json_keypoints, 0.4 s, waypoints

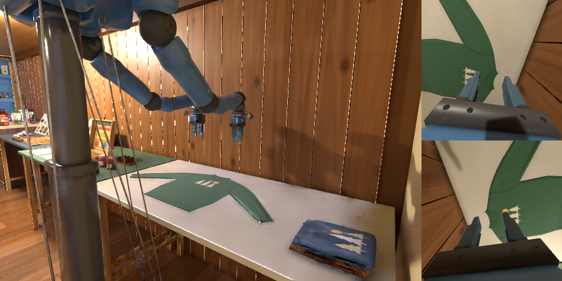R 679 -145 262, 0 0 -100, -100 0 0, 50. L 679 145 261, 0 0 -100, 100 0 0, 50. Base. Camera -429 -811 482, 78 60 -17, 61 -79 0
{"right": {"points": [679.1, -145.0, 381.6, 714.0, -145.1, 261.6, 644.3, -144.8, 261.6]}, "left": {"points": [679.0, 145.4, 381.2, 714.0, 145.4, 261.2, 644.0, 145.4, 261.2]}, "base": [0.0, 0.0, 0.000]}

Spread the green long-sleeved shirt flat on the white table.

{"right": {"points": [679.8, -146.1, 284.6, 714.6, -146.2, 164.6, 644.9, -145.9, 164.7]}, "left": {"points": [679.3, 144.4, 285.0, 714.2, 144.5, 165.0, 644.2, 144.4, 165.0]}, "base": [0.2, -0.1, 0.000]}
